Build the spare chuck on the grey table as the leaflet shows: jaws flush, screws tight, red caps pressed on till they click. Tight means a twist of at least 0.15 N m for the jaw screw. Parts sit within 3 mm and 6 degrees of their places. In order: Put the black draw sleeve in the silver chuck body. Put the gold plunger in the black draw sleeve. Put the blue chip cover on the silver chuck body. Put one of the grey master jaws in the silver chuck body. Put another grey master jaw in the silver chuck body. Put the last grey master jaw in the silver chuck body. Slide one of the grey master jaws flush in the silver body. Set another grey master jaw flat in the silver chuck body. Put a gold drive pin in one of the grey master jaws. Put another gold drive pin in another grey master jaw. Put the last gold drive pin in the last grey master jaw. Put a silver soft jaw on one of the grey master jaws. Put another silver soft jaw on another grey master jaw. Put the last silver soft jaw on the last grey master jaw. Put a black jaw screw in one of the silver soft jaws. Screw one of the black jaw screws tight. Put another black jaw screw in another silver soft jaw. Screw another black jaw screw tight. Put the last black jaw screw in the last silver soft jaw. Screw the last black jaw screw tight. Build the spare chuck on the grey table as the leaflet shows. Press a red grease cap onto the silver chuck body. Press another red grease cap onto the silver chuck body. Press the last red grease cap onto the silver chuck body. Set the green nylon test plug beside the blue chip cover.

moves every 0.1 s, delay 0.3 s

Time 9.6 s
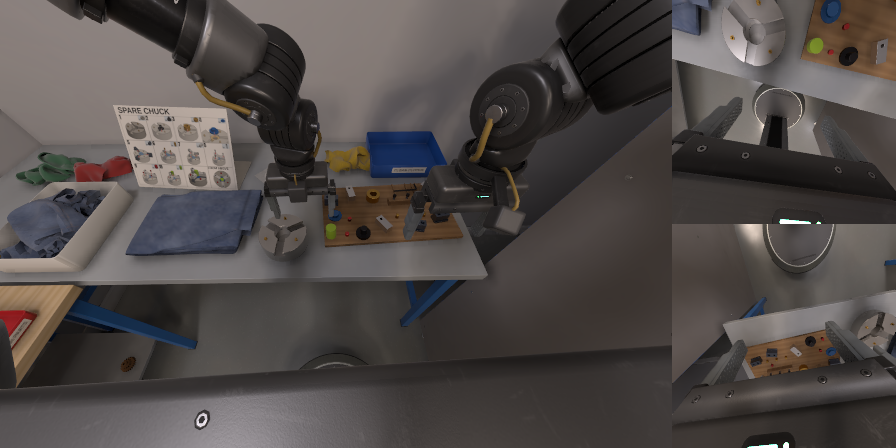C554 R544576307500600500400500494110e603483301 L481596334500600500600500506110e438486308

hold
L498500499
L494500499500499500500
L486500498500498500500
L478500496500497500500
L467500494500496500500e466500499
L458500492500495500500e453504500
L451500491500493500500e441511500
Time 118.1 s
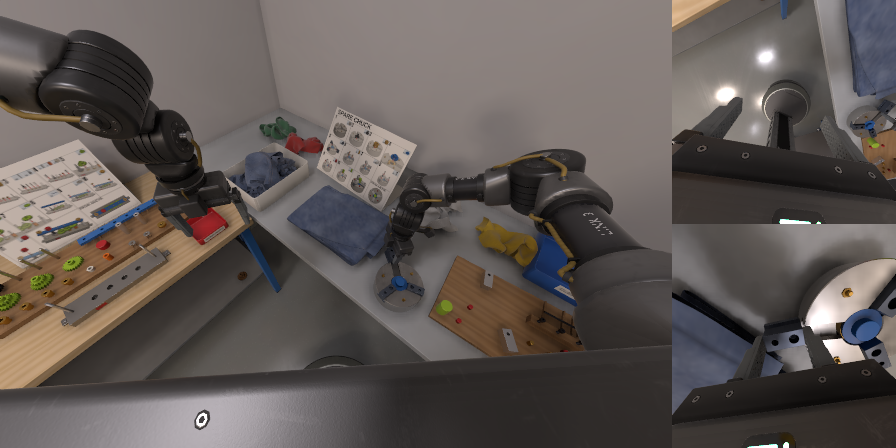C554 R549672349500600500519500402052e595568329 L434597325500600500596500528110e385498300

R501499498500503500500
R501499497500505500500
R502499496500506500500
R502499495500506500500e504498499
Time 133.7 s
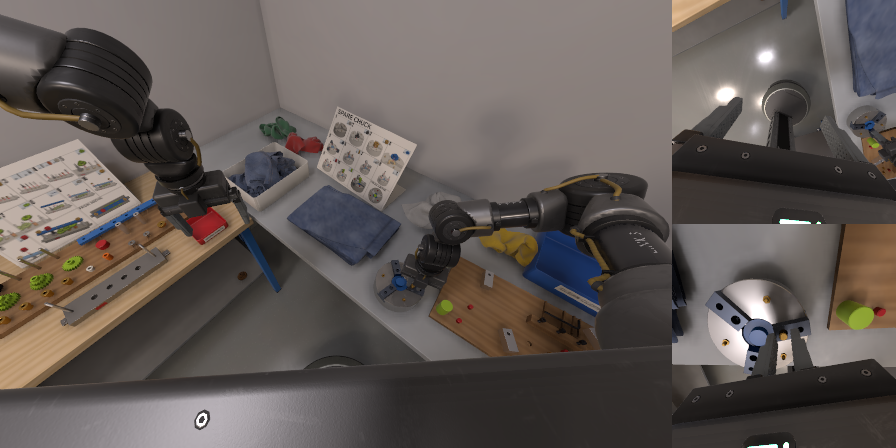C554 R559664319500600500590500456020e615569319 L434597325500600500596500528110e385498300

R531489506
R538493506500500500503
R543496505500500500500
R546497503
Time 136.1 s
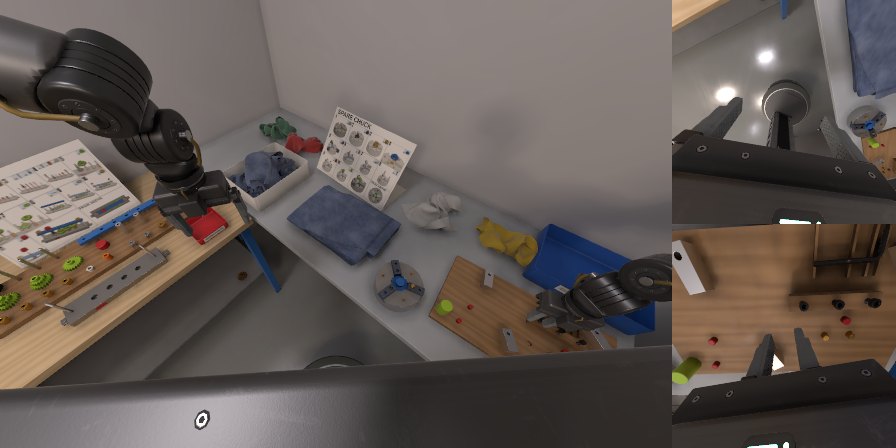C554 R643666291500600500590500456029e658551251 L434597325500600500596500528110e385498300

R509508481e500498491
R505507488e500500498
R502507494
R501506498
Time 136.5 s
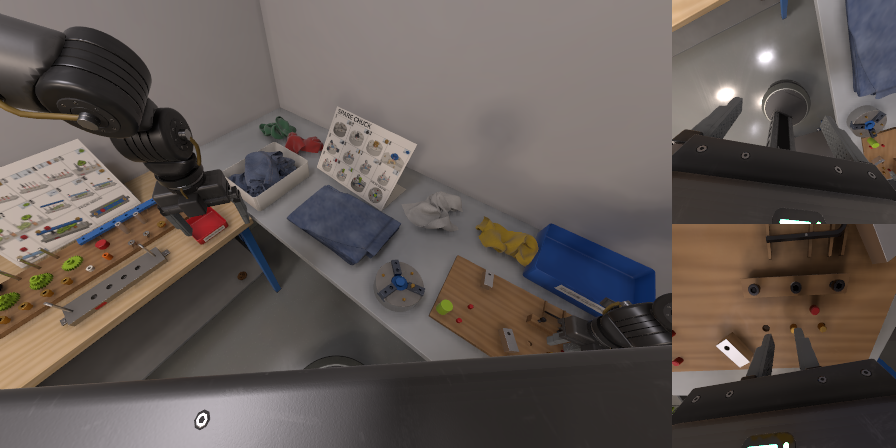C554 R652670276500600500590500456029e658548242 L434597325500600500596500528110e385497300

R500504500
R500502500
hold
hold
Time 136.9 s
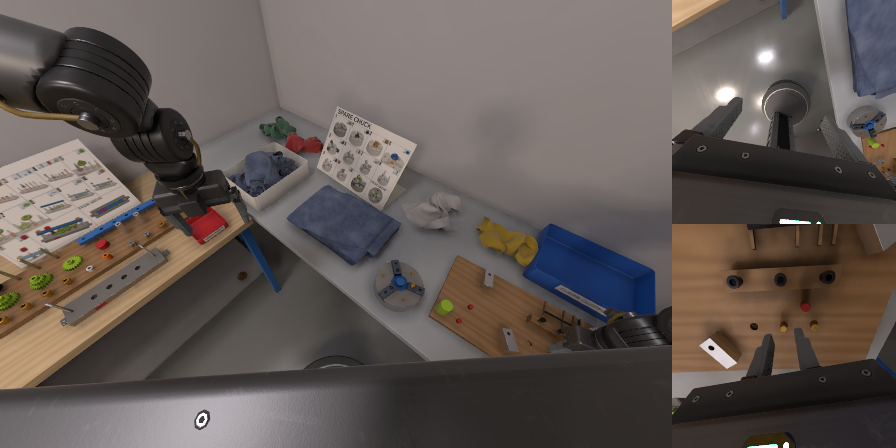C554 R653672273500600500590500456029e658549243 L434597325500600500596500528110e385498300

hold
R500505500
R500510500
R499514500
R500514500
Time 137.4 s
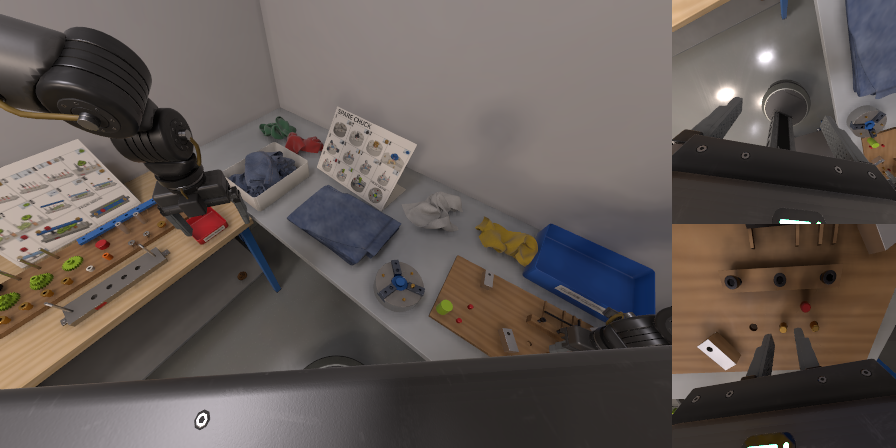C554 R653673273500600500590500456029e658549243 L434597325500600500596500528110e385498300

R500512500
R500509500
R499505499
hold
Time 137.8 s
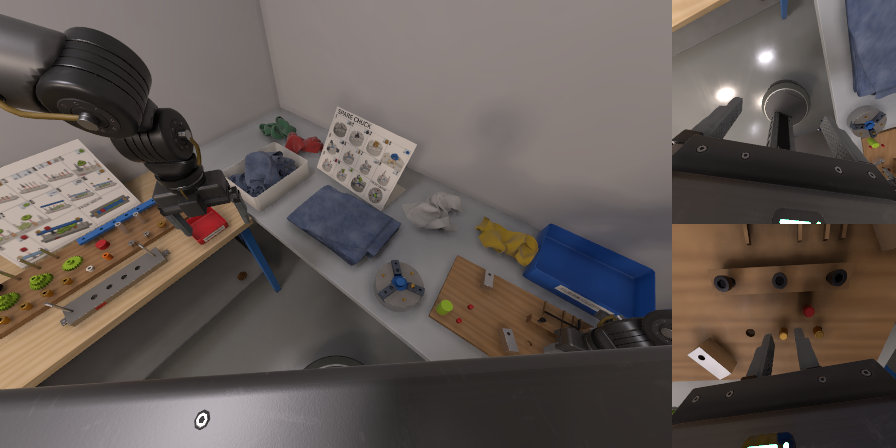C554 R652679273500600500590500456029e658552249 L434597325500600500596500528110e385498300

R500500500
R500500500500500500471
hold
hold
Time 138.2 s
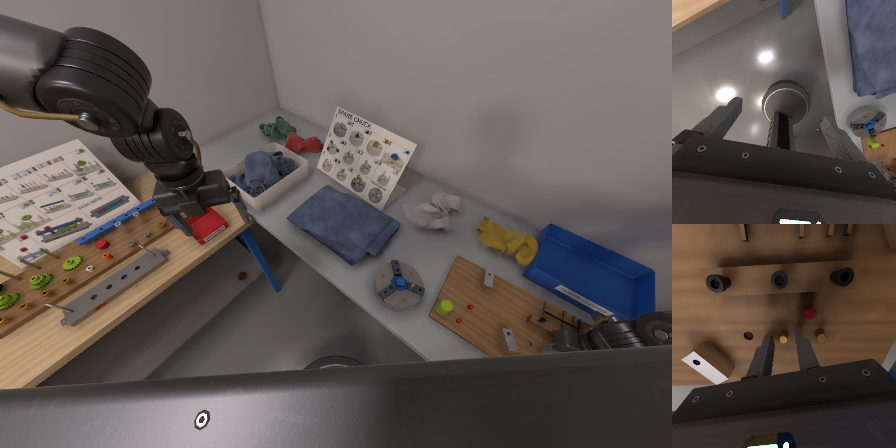C554 R652681273500600500590500456029e658553250 L434597325500600500596500528110e385498300

hold
hold
hold
R500491500
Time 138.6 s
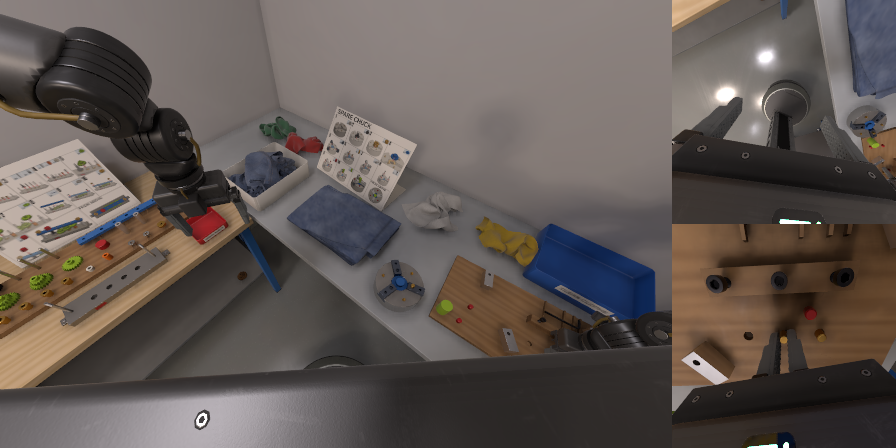C554 R652681273500600500590500456011e658553250 L434597325500600500596500528110e385498300

R500483501
R499478503
R497478507
R494478515
R490480522
